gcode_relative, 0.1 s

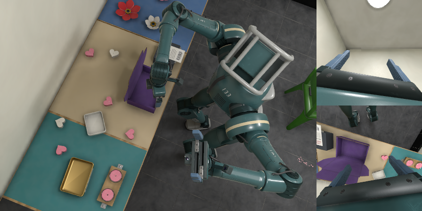R 416 13 288, 0 0 -100, 0 100 0, 110. L 385 370 699, 31 -6 95, -21 -98 1, 110. Base. Camera 590 533 1618, -12 -32 -94, -99 14 8

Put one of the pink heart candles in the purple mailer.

T2 G91 G1 X-6.1 Y-12.4 Z-1.5 A6.1 B-2.5 C2.4 S110.0
